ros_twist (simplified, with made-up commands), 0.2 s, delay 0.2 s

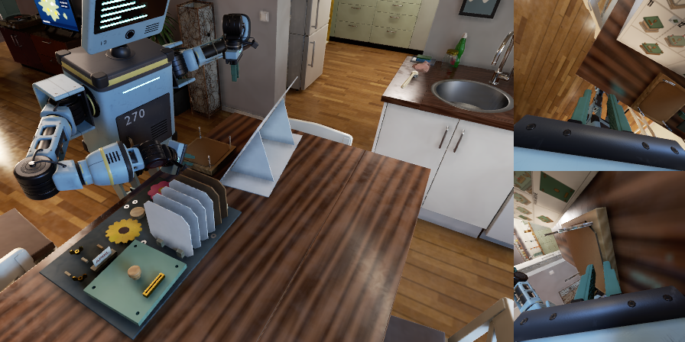R 375 -48 46, -10 77 -63, 9 -62 -78, 16. L 290 334 216, 1 -1 -100, 44 -90 1, 29. Base. Camera 1154 -691 780, -46 63 -63, 81 59 0

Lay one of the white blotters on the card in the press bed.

right_twist: {linear: {x: 0.010, y: -0.012, z: 0.122}, angular: {x: 0.00, y: 0.00, z: 0.00}}
right_gripper: {position: 0.016}
left_twist: {linear: {x: 0.000, y: 0.000, z: 0.000}, angular: {x: 0.00, y: 0.00, z: 0.00}}
left_gripper: {position: 0.029}
cmd_vel: {linear: {x: 0.000, y: 0.000}, angular: {z: 0.00}}
